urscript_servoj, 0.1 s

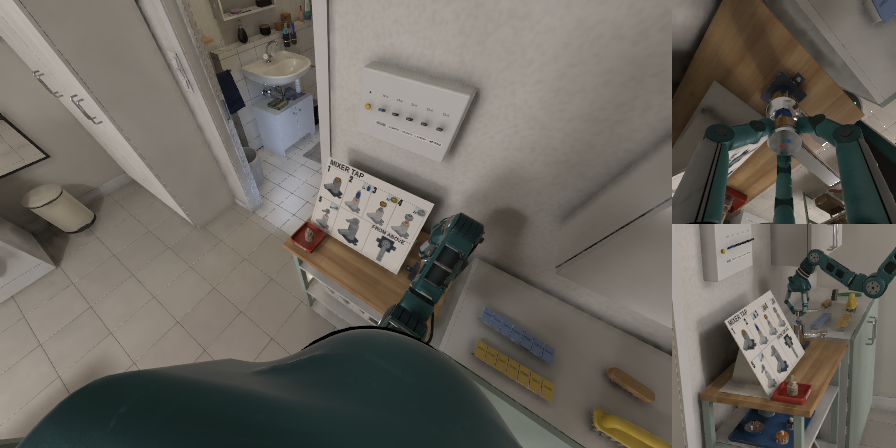R joints 16 28 92 10 -81 167, 569 -117 1040, -1 1 -100, -100 1 1, 32, tips 0 -22 152, 21 12 152, -22 13 152. Torso joints 825. Base. Camera 99 28 1712, 55 23 -80, 39 -92 0
servoj([0.2747, 0.4845, 1.5982, 0.1730, -1.4109, 2.9162])
rq_move(200)
set_thumb([0.000, -0.022, 0.152])
set_index([0.021, 0.012, 0.152])
set_middle([-0.022, 0.013, 0.152])
set_torso([0.825])
set_base([0.000, 0.000, 0.0000])

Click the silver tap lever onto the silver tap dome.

servoj([0.2712, 0.4855, 1.5857, 0.1472, -1.3891, 2.9375])
rq_move(225)
set_thumb([0.000, 0.011, 0.132])
set_index([-0.018, -0.011, 0.121])
set_middle([0.018, -0.009, 0.121])
set_base([0.000, 0.000, 0.0001])
